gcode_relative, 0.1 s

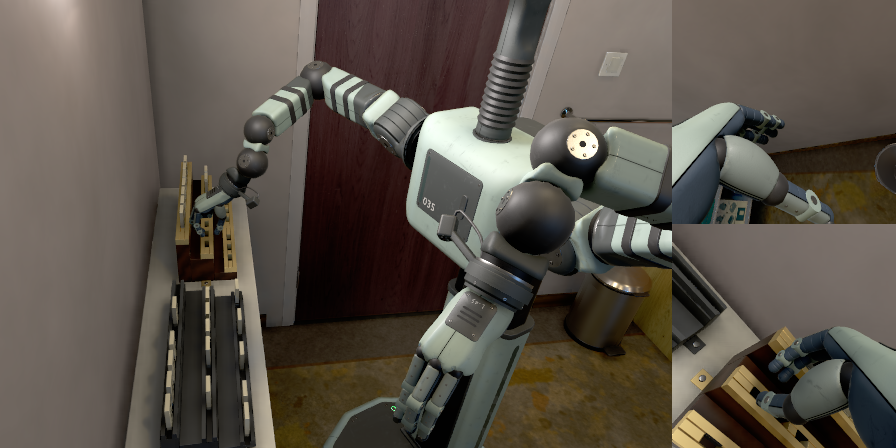R 430 -423 137, 1 -2 -100, 94 -35 1, 20, tips 13 23 104, 20 55 105, 5 56 105, -9 34 55. L 461 341 433, 0 0 -100, -96 -29 0, 81, tips 13 10 103, 18 -89 104, 3 -89 105, -11 -90 102. Base. Camera 767 573 862, -48 -68 -55, -85 52 10

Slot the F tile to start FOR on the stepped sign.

T1 G91 G1 X7.8 Y20.4 Z-0.8 A0.0 B0.0 C0.0 S20.2
T2 G91 G1 X0.2 Y0.4 Z-0.2
